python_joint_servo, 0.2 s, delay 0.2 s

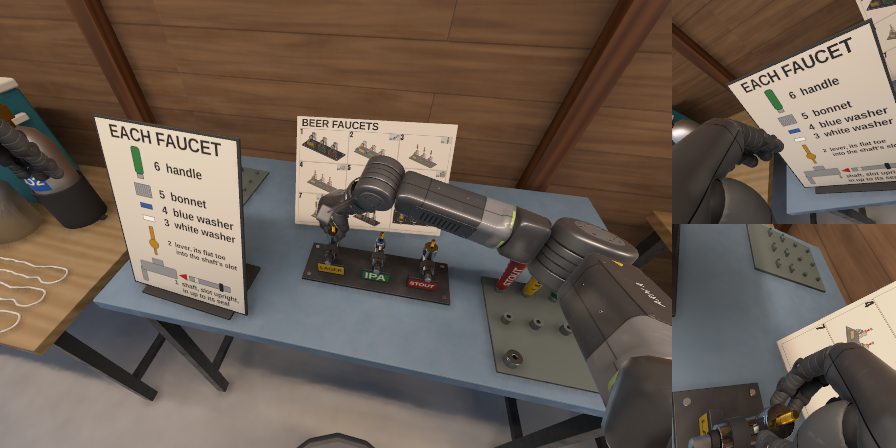R joints 64 35 -69 98 51 -66 33, 521 -84 126, -1 0 -100, 88 48 -1, 19, tips 21 30 123, 23 66 124, 6 64 123, -10 40 61, -21 40 56. L joints 88 61 -36 127 86 -115 57, 341 270 423, 0 0 -100, -100 0 0, 96, tips 15 12 123, 21 -106 124, 4 -106 125, -13 -107 122, -28 -104 102. Torso joints 384. Base. Head -9 45. Camera 71 -13 618, 69 -11 -71, -16 -99 0
right.servo_j([1.116, 0.605, -1.210, 1.718, 0.887, -1.154, 0.569])
right.gripper.move(0.019)
right.move_thumb(0.021, 0.030, 0.123)
right.move_index(0.023, 0.066, 0.124)
right.move_middle(0.006, 0.064, 0.123)
right.move_ring(-0.010, 0.040, 0.061)
right.move_little(-0.021, 0.040, 0.056)
left.servo_j([1.540, 1.064, -0.631, 2.221, 1.508, -2.010, 0.996])
left.gripper.move(0.096)
left.move_thumb(0.015, 0.012, 0.123)
left.move_index(0.021, -0.106, 0.124)
left.move_middle(0.004, -0.106, 0.125)
left.move_ring(-0.013, -0.107, 0.122)
left.move_little(-0.028, -0.104, 0.102)
torso.move(0.384)
base.move(0.000, 0.000, 0.000)
head.move(-0.163, 0.794)

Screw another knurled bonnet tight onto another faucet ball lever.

right.servo_j([1.102, 0.556, -1.201, 1.746, 0.712, -1.311, 0.874])
right.gripper.move(0.004)
right.move_thumb(0.019, 0.068, 0.104)
right.move_index(0.020, 0.045, 0.117)
right.move_middle(0.005, 0.047, 0.116)
right.move_ring(-0.010, 0.041, 0.057)
right.move_little(-0.021, 0.040, 0.053)
left.servo_j([1.539, 1.062, -0.633, 2.220, 1.506, -2.010, 0.996])
